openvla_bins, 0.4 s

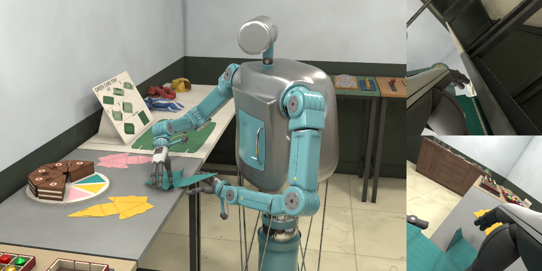R -143 175 1926, 18 98 2, -32 8 -94, 96, tips 16 -6 123, 21 106 124, 4 106 125. L -43 187 1965, -97 -2 25, -25 34 -91, 96, tips 15 27 114, 21 -121 115, 4 -121 116. Base. Camera 1598, 0 -95 -31

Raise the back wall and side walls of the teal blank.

119 123 132 128 128 128 255 129 125 128 128 128 128 128 128 128 125 150 136 128 127 128 255 129 128 128 128 128 128 128 128 128 128 128 128
